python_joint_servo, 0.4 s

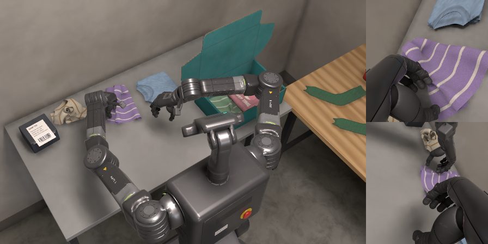R joints 84 47 -80 116 65 -65 37, 466 -107 142, 0 1 -100, 82 58 0, 47, tips 15 16 124, 21 78 125, 4 78 125, -12 79 121, -27 81 109. L joints 76 5 -69 34 78 -52 -22, 683 26 37, 0 0 -100, -71 70 0, 36, tips 15 -21 124, 21 -73 125, 4 -73 125, -13 -73 121, -28 -75 109. Torso joints 285. Base. Camera -447 487 1560, 48 -36 -80, -57 -82 3
right.servo_j([1.459, 0.829, -1.398, 2.032, 1.130, -1.128, 0.643])
right.gripper.move(0.047)
right.move_thumb(0.015, 0.016, 0.124)
right.move_index(0.021, 0.078, 0.125)
right.move_middle(0.004, 0.078, 0.125)
right.move_ring(-0.012, 0.079, 0.121)
right.move_little(-0.027, 0.081, 0.109)
left.servo_j([1.331, 0.084, -1.200, 0.598, 1.362, -0.912, -0.392])
left.gripper.move(0.036)
left.move_thumb(0.015, -0.021, 0.124)
left.move_index(0.021, -0.073, 0.125)
left.move_middle(0.004, -0.073, 0.125)
left.move_ring(-0.013, -0.073, 0.121)
left.move_little(-0.028, -0.075, 0.109)
torso.move(0.285)
base.move(0.000, 0.000, 0.000)

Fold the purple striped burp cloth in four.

right.servo_j([1.460, 0.828, -1.397, 2.030, 1.132, -1.129, 0.642])
right.gripper.move(0.048)
right.move_little(-0.027, 0.080, 0.109)
left.servo_j([1.318, 0.073, -1.196, 0.574, 1.361, -0.893, -0.412])
left.gripper.move(0.037)
